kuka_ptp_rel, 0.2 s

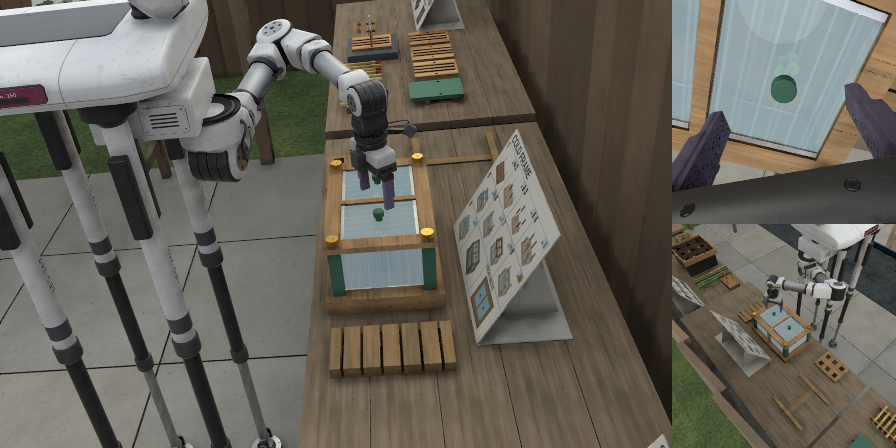R joints -77 105 80 138 72 85 -92, 554 25 237, 0 -1 -100, 50 -87 1, 90. Torso joints 677. Base. Camera 592 -1275 1058, -9 82 -56, 99 2 -11

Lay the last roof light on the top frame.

PTP_REL {A1 -0.63, A2 1.85, A3 -6.43, A4 -2.44, A5 -5.95, A6 3.64, A7 1.30}
